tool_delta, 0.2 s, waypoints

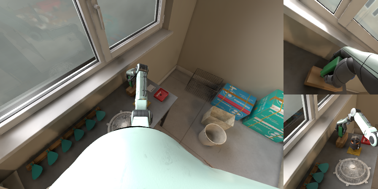R -87 777 661, 0 100 0, -58 0 81, 36, tips 20 29 148, 31 84 150, 8 84 150, -13 49 72. Base. Head -8 56. Camera 935, 0 83 56, 100 0 0

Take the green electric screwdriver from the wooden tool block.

R500500484500500500485t504537487i498480494m499481493r500501497 E499500
